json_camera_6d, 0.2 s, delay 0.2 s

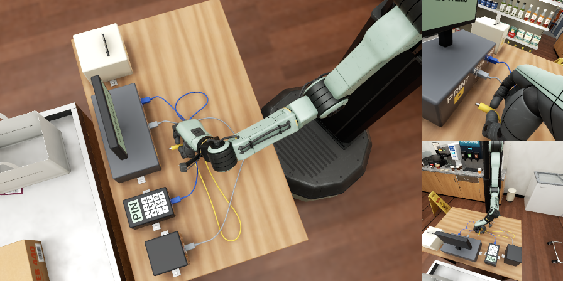R -102 16 1413, -31 35 88, -35 -91 24, 0, tips 23 42 130, 25 67 131, 8 54 76, -14 51 68. Base. Camera 1423, 0 -25 -97
{"arm": {"position": [-0.102, 0.016, 1.413], "rotation": [-0.883, 0.234, -0.407, -0.349, -0.906, 0.238], "gripper": 0.000, "thumb": [0.023, 0.042, 0.130], "index": [0.025, 0.067, 0.131], "middle": [0.008, 0.054, 0.076], "ring": [-0.014, 0.051, 0.068]}, "base": [0.000, 0.000, 0.000]}

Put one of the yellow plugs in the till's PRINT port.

{"arm": {"position": [-0.115, 0.021, 1.423], "rotation": [-0.860, 0.286, -0.423, -0.407, -0.884, 0.231], "gripper": 0.000, "thumb": [0.026, 0.067, 0.114], "index": [0.030, 0.044, 0.115], "middle": [0.008, 0.053, 0.077], "ring": [-0.013, 0.051, 0.068]}, "base": [0.000, 0.000, 0.000]}
